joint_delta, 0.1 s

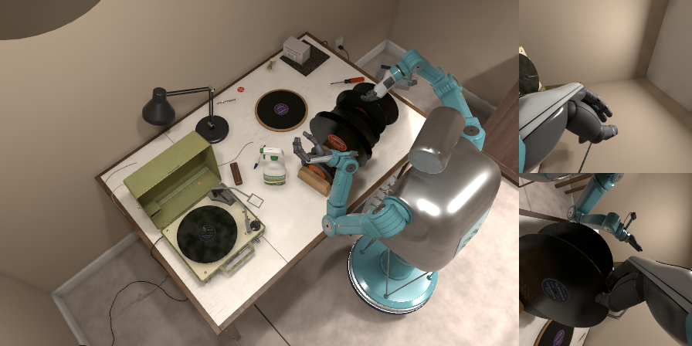R joints 87 45 -37 113 98 -76 -50, 512 -123 335, 58 25 -77, -25 96 12, 0, tips 16 40 123, 21 53 125, 7 52 126. L joints 40 9 -26 137 107 72 -30, 496 265 443, 76 2 65, -4 -100 8, 18, tips 15 -31 124, 21 -63 125, 4 -63 125. Torso joints 198. Base. Camera -33 871 1609, 39 -30 -87, -67 -74 -5

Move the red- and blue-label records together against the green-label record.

R478505498515489515497500t501529485i498480489m497490495 L500501500501500500500501t500500500m500501500 B500500500
